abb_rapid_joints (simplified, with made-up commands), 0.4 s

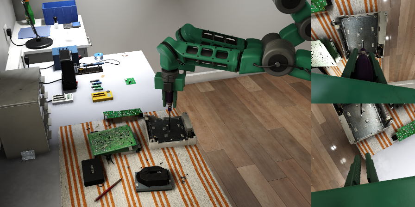R joints 21 -42 82 63 66 -116 127, 442 -286 111, 27 38 -88, 94 -29 16, 15. L joints -35 37 49 6 37 -112 134, 528 -130 132, 0 0 -100, -89 46 0, 29. Torso joints 269. Camera 870 1030 893, -20 -83 -53, -97 25 -2
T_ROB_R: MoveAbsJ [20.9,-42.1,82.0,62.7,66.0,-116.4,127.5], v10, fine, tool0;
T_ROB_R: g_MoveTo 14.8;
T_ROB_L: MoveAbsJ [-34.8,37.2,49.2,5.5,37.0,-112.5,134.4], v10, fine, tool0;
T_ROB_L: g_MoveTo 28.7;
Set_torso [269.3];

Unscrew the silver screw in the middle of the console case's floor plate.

T_ROB_R: MoveAbsJ [20.9,-42.4,82.2,62.9,66.2,-116.6,127.6], v10, fine, tool0;
T_ROB_L: MoveAbsJ [-34.8,39.9,48.7,1.1,36.0,-110.5,153.1], v50, fine, tool0;
T_ROB_L: g_MoveTo 0.3;
Set_torso [268.2];
